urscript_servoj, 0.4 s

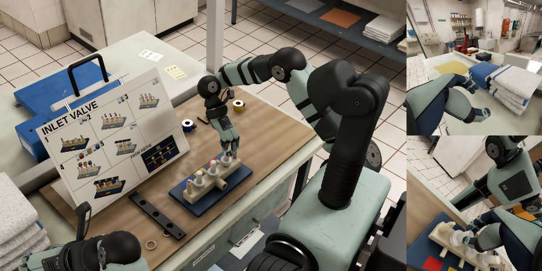R joints 134 3 -6 84 -70 -77 -103, 426 -160 123, 2 5 -100, -95 32 -1, 11, tips 13 26 105, 20 49 105, 5 51 105, -8 36 47. L joints 167 81 52 115 84 17 14, 481 441 268, 63 -31 -71, -45 -89 0, 44, tips 13 -11 104, 19 -67 105, 5 -68 105, -8 -33 56. Torso joints 703. Camera -71 648 1060, 43 -59 -68, -81 -59 0
servoj([2.3413, 0.0502, -0.0983, 1.4664, -1.2242, -1.3517, -1.7985]) # right
rq_move(219) # right
set_thumb([0.013, 0.026, 0.105]) # right
set_index([0.020, 0.049, 0.105]) # right
set_middle([0.005, 0.051, 0.105]) # right
set_ring([-0.008, 0.036, 0.047]) # right
servoj([2.9113, 1.4190, 0.9098, 2.0089, 1.4701, 0.3010, 0.2492]) # left
rq_move(115) # left
set_thumb([0.013, -0.011, 0.104]) # left
set_index([0.019, -0.067, 0.105]) # left
set_middle([0.005, -0.068, 0.105]) # left
set_ring([-0.008, -0.033, 0.056]) # left
set_torso([0.703])

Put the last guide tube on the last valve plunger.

servoj([2.4086, 0.0863, -0.1366, 1.5875, -1.0899, -1.1859, -1.7432]) # right
rq_move(255) # right
set_thumb([0.012, 0.033, 0.103]) # right
set_index([0.020, 0.047, 0.105]) # right
set_middle([0.005, 0.046, 0.103]) # right
set_ring([-0.008, 0.036, 0.048]) # right
servoj([2.9135, 1.4193, 0.9111, 2.0125, 1.4734, 0.3005, 0.2522]) # left
set_thumb([0.013, -0.010, 0.104]) # left
